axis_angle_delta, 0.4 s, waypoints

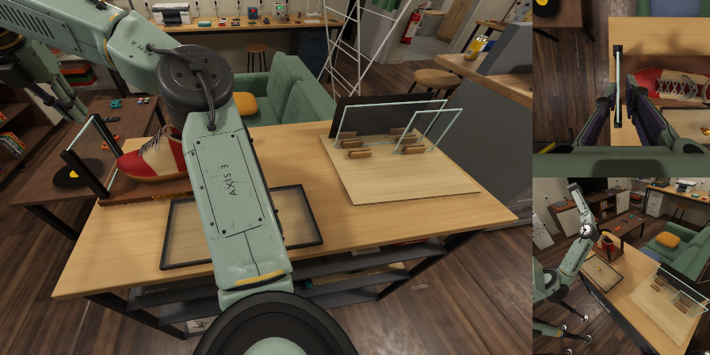R 620 485 223, 25 7 -97, 26 -96 0, 14. Base. Head 6 47. Camera 234 10 467, 68 7 -73, 10 -100 0

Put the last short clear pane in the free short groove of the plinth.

position: 0.1 -0.2 0.0; rotation: 0.46 0.86 -0.23 0.1
base: 3.9 -5.3 0.0
